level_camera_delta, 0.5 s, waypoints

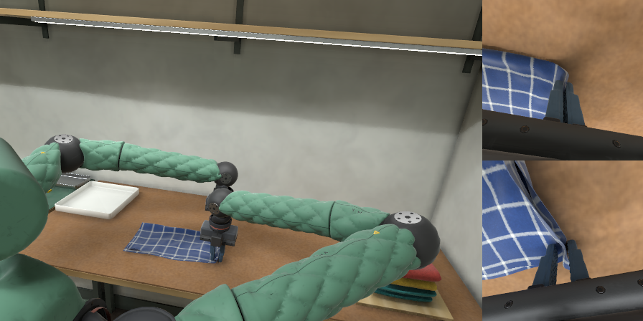R -31 667 877, -4 100 8, 99 5 -15, 16. L -29 637 998, -3 100 -6, 99 2 -16, 2. Base. Camera 680, 3 35 94, 100 -7 0

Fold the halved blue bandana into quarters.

R495503501500500500484 L500500500500500500498 B500500500
